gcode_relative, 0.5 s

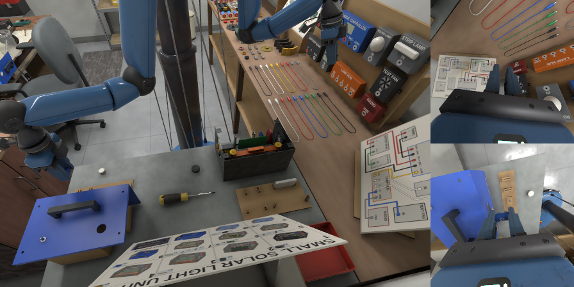R 68 -626 190, -1 0 -100, -81 59 0, 28. L 455 281 318, 37 7 -93, -17 99 0, 16. Base. Camera 639 -573 726, -44 47 -76, 74 67 -1

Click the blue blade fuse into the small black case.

T1 G91 G1 X106.9 Y75.1 Z7.4 A0.0 B0.0 C0.0 S0.1
